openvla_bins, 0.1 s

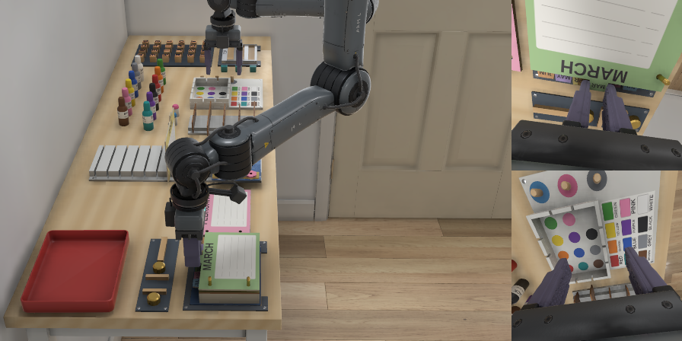R -90 -286 1908, -1 86 50, 100 1 0, 75. L -119 162 1286, -1 85 53, -1 53 -85, 21. Base. Camera 872, 1 -84 -54

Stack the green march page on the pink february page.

128 128 128 128 128 128 205 128 123 125 128 128 128 0 128 128 128
